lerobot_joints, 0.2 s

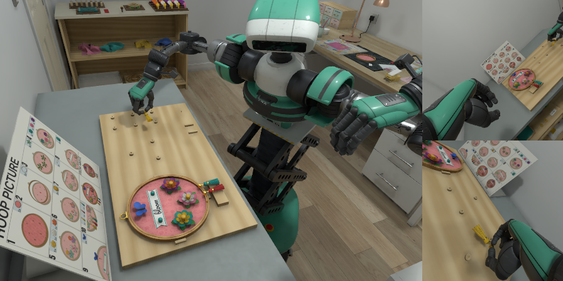R joints 138 100 -117 132 72 -65 31, 460 -337 883, 0 0 -100, 100 9 0, 0, tips 18 34 106, 19 55 108, 6 45 66, -10 41 59, -21 40 53. L joints 86 89 -24 99 118 -87 -16, 440 382 1157, 20 -16 -97, -77 59 -26, 12, tips 15 -33 125, 21 -60 125, 4 -60 126, -12 -61 122, -28 -63 109. Torso joints 151. Base. Camera 969 501 1504, -58 -53 -61, -71 70 6
{"right_j1.pos": 137.6, "right_j2.pos": 100.0, "right_j3.pos": -117.0, "right_j4.pos": 131.8, "right_j5.pos": 71.5, "right_j6.pos": -65.2, "right_j7.pos": 30.6, "right_grip.pos": 0, "right_thumb_x.pos": 17.8, "right_thumb_y.pos": 34.4, "right_thumb_z.pos": 106.3, "right_index_x.pos": 18.7, "right_index_y.pos": 55.3, "right_index_z.pos": 107.8, "right_middle_x.pos": 6.2, "right_middle_y.pos": 44.5, "right_middle_z.pos": 65.9, "right_ring_x.pos": -9.8, "right_ring_y.pos": 40.9, "right_ring_z.pos": 59.1, "right_little_x.pos": -21.5, "right_little_y.pos": 40.1, "right_little_z.pos": 53.4, "left_j1.pos": 85.7, "left_j2.pos": 88.8, "left_j3.pos": -24.1, "left_j4.pos": 99.1, "left_j5.pos": 117.7, "left_j6.pos": -87.2, "left_j7.pos": -15.6, "left_grip.pos": 12, "left_thumb_x.pos": 14.7, "left_thumb_y.pos": -33.3, "left_thumb_z.pos": 124.7, "left_index_x.pos": 21.0, "left_index_y.pos": -60.1, "left_index_z.pos": 125.3, "left_middle_x.pos": 4.1, "left_middle_y.pos": -60.3, "left_middle_z.pos": 125.6, "left_ring_x.pos": -12.5, "left_ring_y.pos": -61.1, "left_ring_z.pos": 121.8, "left_little_x.pos": -27.5, "left_little_y.pos": -63.0, "left_little_z.pos": 109.3, "t1.pos": 150.9, "forward.pos": 0.0, "left.pos": 0.0, "turn_left.pos": 0.0}

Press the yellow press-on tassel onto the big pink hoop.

{"right_j1.pos": 135.5, "right_j2.pos": 91.4, "right_j3.pos": -117.1, "right_j4.pos": 131.5, "right_j5.pos": 74.2, "right_j6.pos": -60.2, "right_j7.pos": 30.5, "right_grip.pos": 0, "right_thumb_x.pos": 17.8, "right_thumb_y.pos": 38.9, "right_thumb_z.pos": 104.3, "right_index_x.pos": 19.7, "right_index_y.pos": 51.5, "right_index_z.pos": 106.2, "right_middle_x.pos": 6.1, "right_middle_y.pos": 44.5, "right_middle_z.pos": 64.4, "right_ring_x.pos": -9.8, "right_ring_y.pos": 41.9, "right_ring_z.pos": 58.1, "right_little_x.pos": -21.5, "right_little_y.pos": 41.1, "right_little_z.pos": 52.4, "left_j1.pos": 85.7, "left_j2.pos": 88.8, "left_j3.pos": -24.2, "left_j4.pos": 99.1, "left_j5.pos": 117.8, "left_j6.pos": -87.2, "left_j7.pos": -15.7, "left_grip.pos": 13, "left_thumb_x.pos": 14.6, "left_thumb_y.pos": -32.9, "left_thumb_z.pos": 124.6, "left_index_x.pos": 21.0, "left_index_y.pos": -60.1, "left_index_z.pos": 125.6, "left_middle_x.pos": 4.1, "left_middle_y.pos": -60.5, "left_middle_z.pos": 125.7, "left_ring_x.pos": -12.5, "left_ring_y.pos": -60.8, "left_ring_z.pos": 121.8, "left_little_x.pos": -27.3, "left_little_y.pos": -63.4, "left_little_z.pos": 109.3, "t1.pos": 150.9, "forward.pos": 0.0, "left.pos": 0.0, "turn_left.pos": 0.0}
